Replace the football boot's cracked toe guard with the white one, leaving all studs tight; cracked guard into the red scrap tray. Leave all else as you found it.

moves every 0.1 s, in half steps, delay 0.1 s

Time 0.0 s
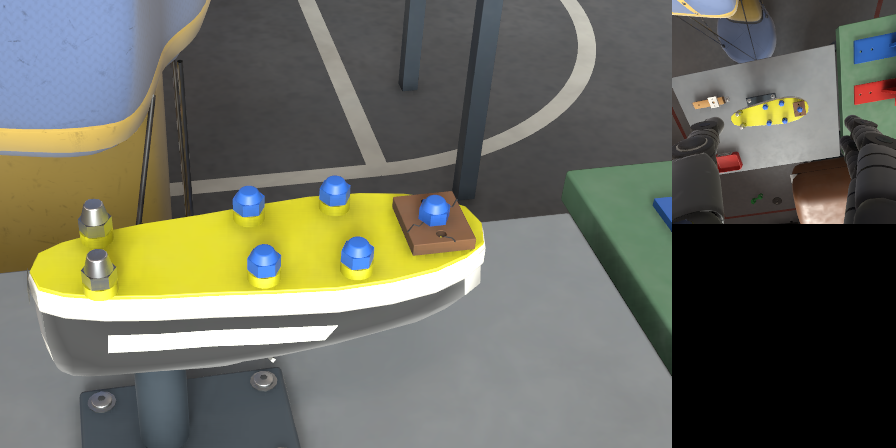C538 R507542388500600500600500497153t500408677i515590678m485590678e397461402

R500498503
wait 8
Rt500501500i500499500m500499500
Rt500509500i500491500m500491500e499496504
R499496502t500512500i500488500m500488500
Rt500511499i500489499m500489499e498492509
Rt500508499i500490499m500490499
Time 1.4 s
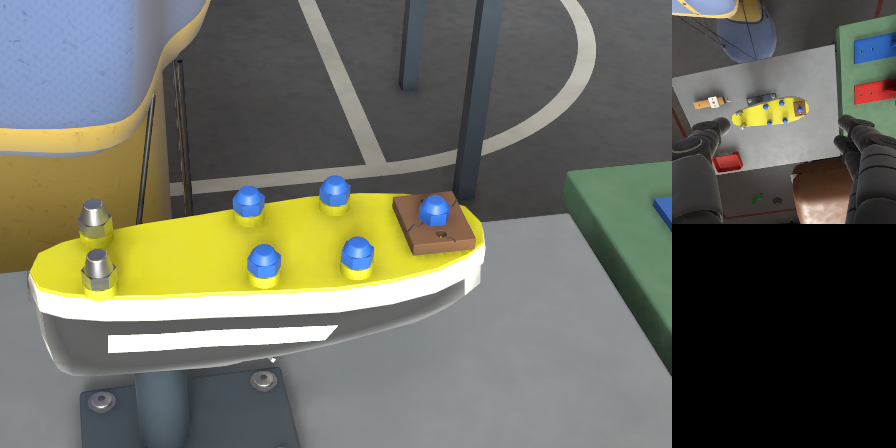C538 R507542388500600500600500496136t500420677i515578678m485578678e397459404

Rt500507500i500489500m500489500
Rt500506500i500488500m500488500
Rt500506500i500488500m500488500
Rt500507500i500488500m500488500
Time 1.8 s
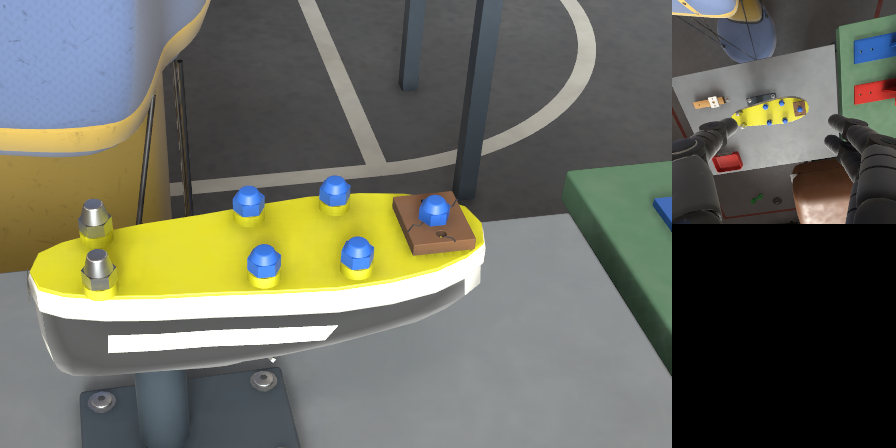C538 R507542388500600500600500497114t500428677i515564678m485564678e397459404

R499496504t500508500i500488500m500488500
R499496507t500508500i500488500m500488500
Rt500509500i500488498m500488498
Rt500509500i500488492m500488492
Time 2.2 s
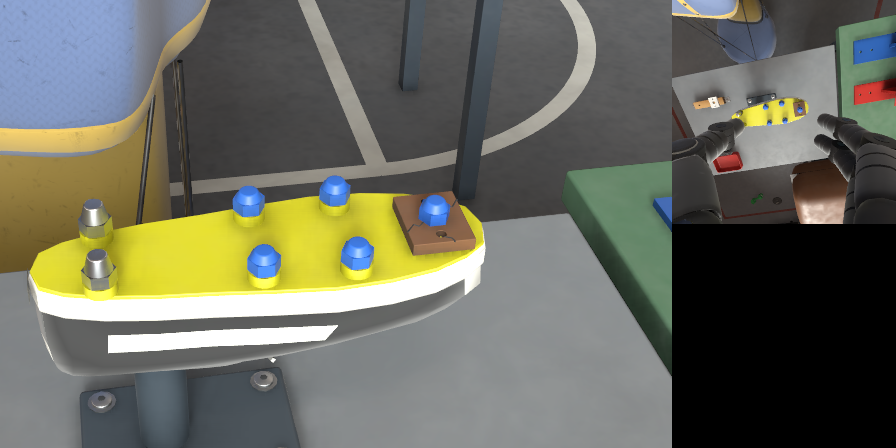C538 R507541389500600500600500497093t500437677i515552678m485552678e397459404

Rt500510500i500488487m500488487
Rt500510500i500488485m500488485
Rt500510498i500489490m500489490 B500500504
Rt500512490i500490495m500490495 B500500517
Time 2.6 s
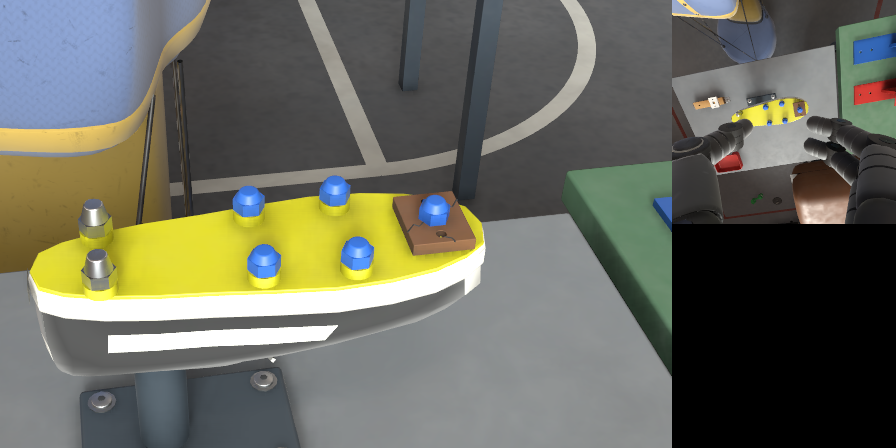C538 R507541389500600500600500497064t500449677i515535663m485535663e397459404

Rt500512485i500491498m500491498 B500500535
Rt500512485 B500500549
Rt500510491i500495500m500495500 B500500555
Rt500508496i500495500m500495500 B500500551
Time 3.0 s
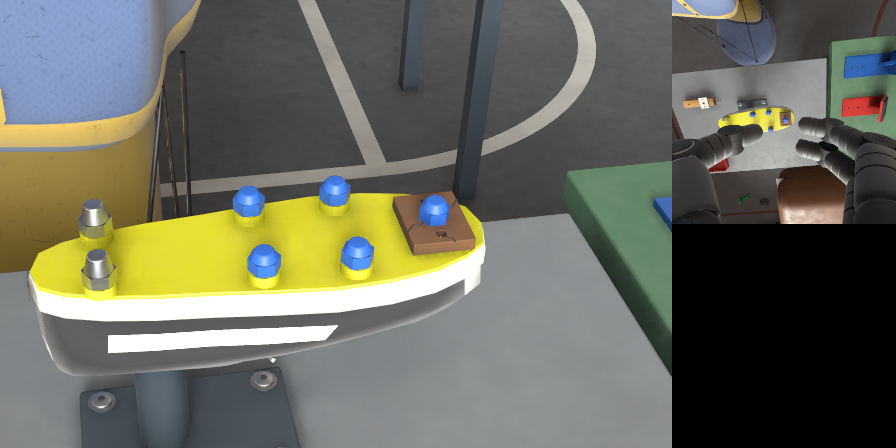C538 R519541399500600500600500508038t500465661i515525660m485525660e406459403

Rt500506499 B500500538
Rt500505500 B500500518
Rt500507500
Rt500503499i500499499m500499499
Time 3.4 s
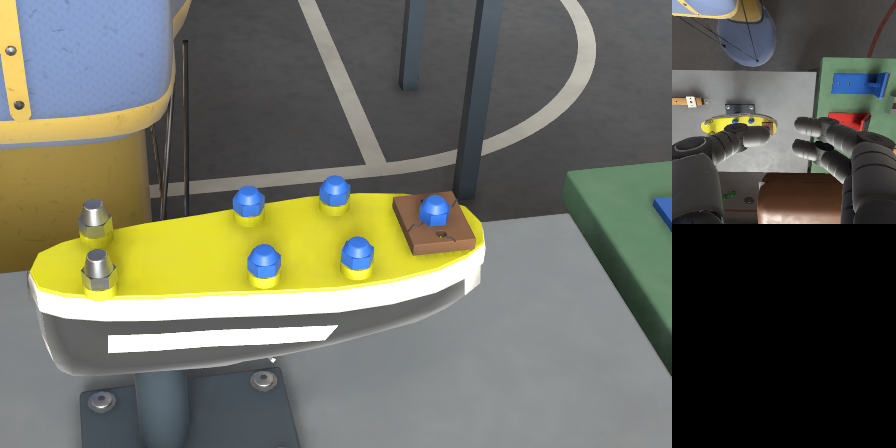C538 R528542409500600500599500516025t500474659i515521660m485521660e417459403

Rt500506497i500495498m500495498
Rt500501500i500499500m500499500
Rt500505499i500496499m500496499
Rt500500502i500502501m500502501
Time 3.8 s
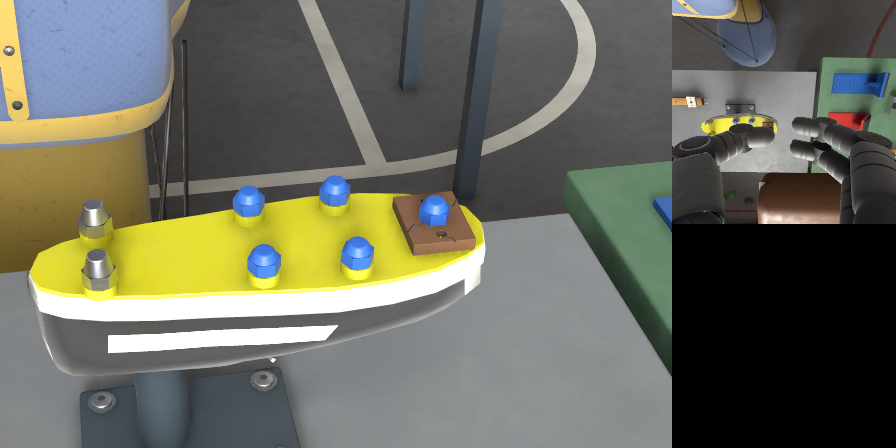C538 R528542409500600500599500516019t500477657i515518659m485518659e417459403

R499498502t500500501
Ri500503501m500503501
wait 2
R496516492500506500500e494500495
R492536478500512500500e486498492
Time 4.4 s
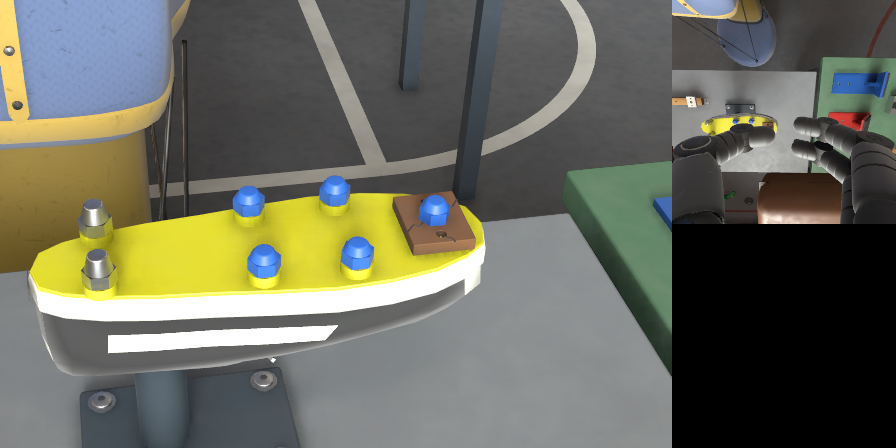C538 R528542409500600500599500516020t500478658i515520660m485520660e416459403

R487558464500518500500e480498489
R485572455500524500500e477500484
R483580448498526499500e481518462
R483582448498528499500e487538439
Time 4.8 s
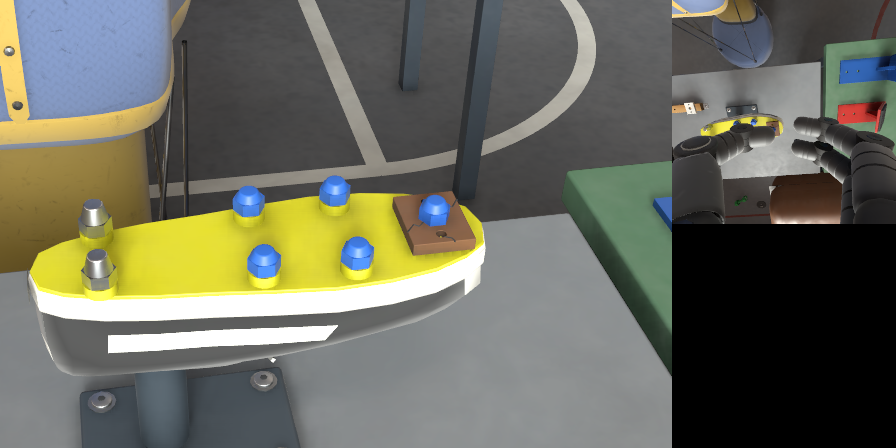C538 R525555400499600500600501501020t500478658i515520660m485520660e413459399

R484584446500528500500e490552428
R483584448500526500500e492552433
R483580451498526499500e492550440
R485570458498524499500e493548448
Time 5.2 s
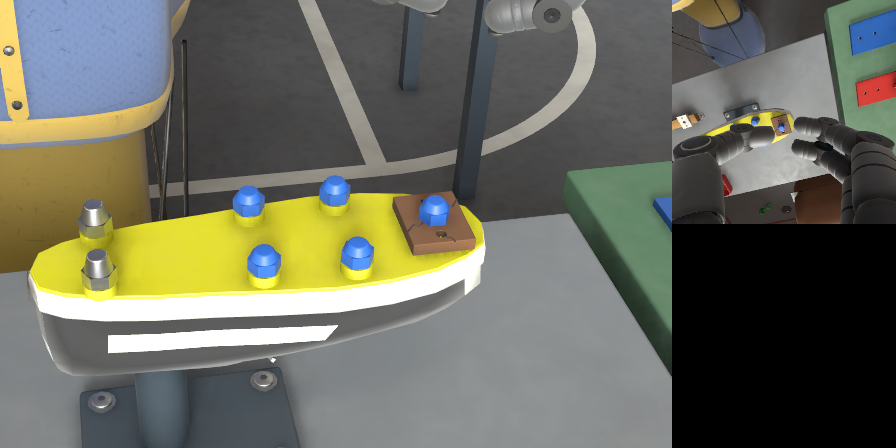C538 R522572390499600500599501484020t500478658i515520660m485520660e412468388

R489552468498518499500e496538461
R493536479500512500500e498526473
R496516489
R500506497
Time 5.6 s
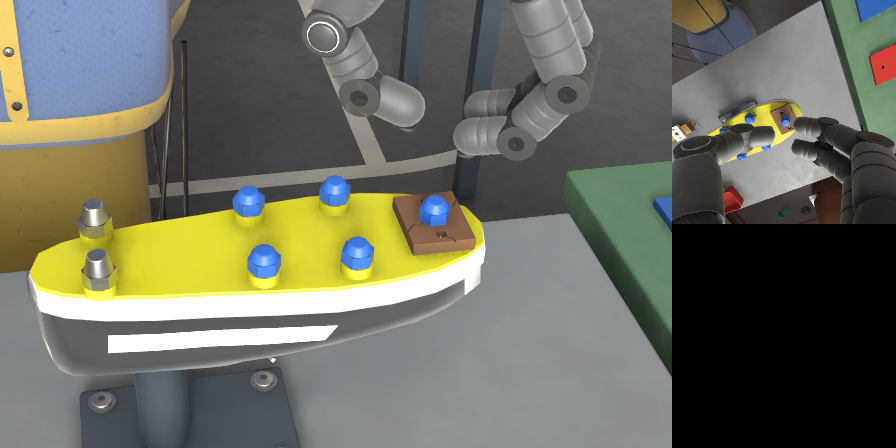C538 R519584382500600500595500470020t500478658i515520660m485520660e410475380

R500498503498500499500
R500498503
hold
hold
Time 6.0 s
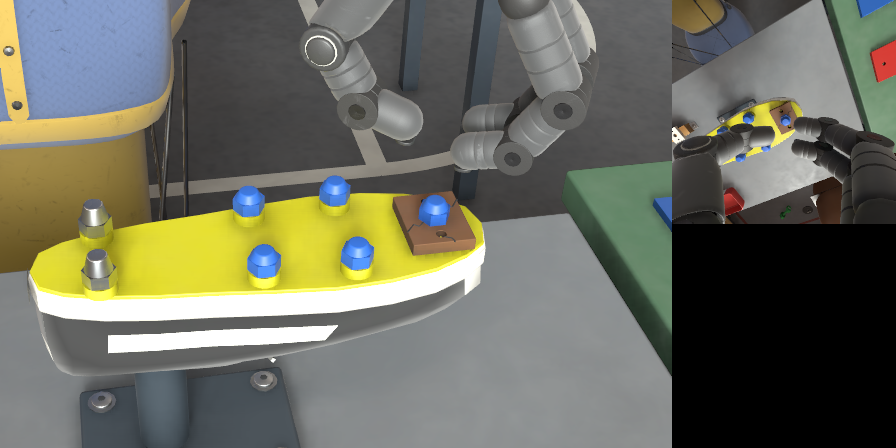C538 R519585381500600500595500469020t500478658i515520660m485520660e410476379

hold
R502514504
R504532508
R505544507
